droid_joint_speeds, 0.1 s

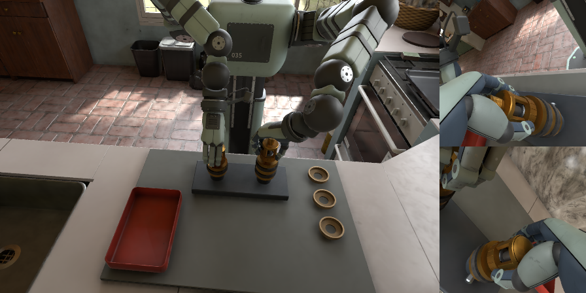R joints 135 11 47 116 49 10 8, 502 -70 110, 0 -1 -100, 100 1 0, 35, tips 12 16 104, 17 65 105, 3 63 105, -10 62 103. L joints 121 13 43 72 23 -72 -128, 504 64 137, 0 -1 -100, 62 78 -1, 35, tips 13 -18 105, 17 -65 105, 3 -66 105, -10 -61 103. Torso joints 781. Base. Camera 994 -29 610, -73 -5 -69, -8 100 1

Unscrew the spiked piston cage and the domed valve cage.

[-0.09, 0.77, -0.26, -0.14, -1.26, -0.57, -2.65, 0.75, 0.000, 0.000, 0.000, 0.000, 0.000, 0.000, 0.000, 0.000, 0.000, 0.000, 0.000, 0.000, -0.02, 0.90, 0.75, 1.07, 0.43, 1.73, 1.51, 0.75, 0.000, 0.000, 0.000, 0.000, 0.000, 0.000, -0.001, 0.014, -0.003, 0.000, 0.000, 0.000, -0.006, 0.000, 0.000, 0.00]
